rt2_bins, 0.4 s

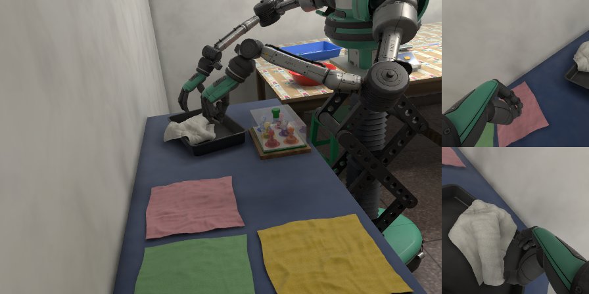R 600 -200 91, 0 0 -100, 96 29 0, 63, tips 14 7 124, 21 85 126, 4 86 126, -12 85 122, -27 87 109. L 542 261 209, 3 -7 -100, -100 1 -3, 0, tips 15 -42 124, 24 -50 125, 6 -50 125, -10 -42 60, -22 -41 55. Base. Camera 592 1245 608, -5 -90 -44, -99 11 -11

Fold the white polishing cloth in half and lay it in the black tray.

0 123 128 130 128 128 95 90 129 129 128 128 128 128 128 128 128 128 128 128 128 128 128 128 128 128 128 128 128 255 128 128 128 128 128 128 128 128 128 128 128 128 128 128 128 128 128 128
